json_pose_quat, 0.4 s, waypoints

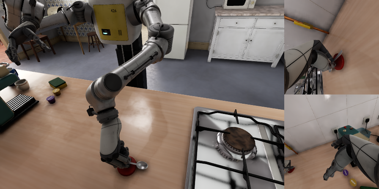R 645 -77 269, 32 67 -67, 87 -48 -6, 104, tips 9 -10 133, 25 112 135, 7 113 135, -11 113 131. L 840 396 29, -9 48 -87, -98 -18 0, 0, tips 17 -43 134, 17 -59 136, 7 -49 69, -11 -46 62. Camera 1039 549 488, -72 -30 -62, -33 94 -7
{"right": {"position": [0.645, -0.077, 0.269], "rotation": [0.230, -0.793, -0.454, -0.336], "gripper": 0.104, "thumb": [0.009, -0.010, 0.133], "index": [0.025, 0.112, 0.135], "middle": [0.007, 0.113, 0.135], "ring": [-0.011, 0.113, 0.131]}, "left": {"position": [0.840, 0.396, 0.029], "rotation": [0.160, -0.742, 0.621, 0.193], "gripper": 0.000, "thumb": [0.017, -0.043, 0.134], "index": [0.017, -0.059, 0.136], "middle": [0.007, -0.049, 0.069], "ring": [-0.011, -0.046, 0.062]}}

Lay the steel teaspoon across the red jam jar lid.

{"right": {"rotation": [0.230, -0.792, -0.454, -0.337]}, "left": {"position": [0.839, 0.395, 0.023], "thumb": [0.018, -0.051, 0.132], "index": [0.019, -0.051, 0.133]}}
